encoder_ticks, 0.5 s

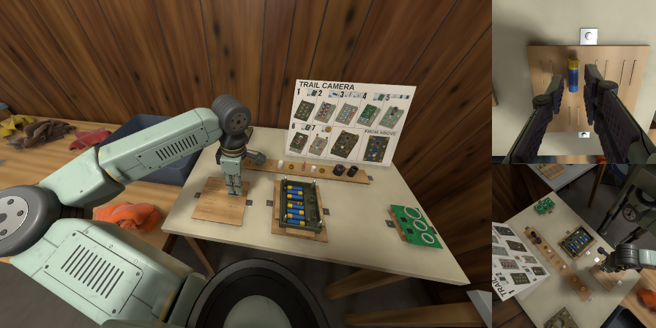R joints -83 99 70 131 69 99 40, 549 91 65, -1 -1 -100, -100 2 1, 24. Torso joints 618. Base. Camera 236 12 489, 69 10 -71, 15 -99 0
1105,3177,2849,3535,2837,3169,2507,24,618,0,0,2048

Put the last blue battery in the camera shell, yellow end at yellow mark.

1098,3169,2862,3543,2859,3163,2511,24,618,0,0,2048
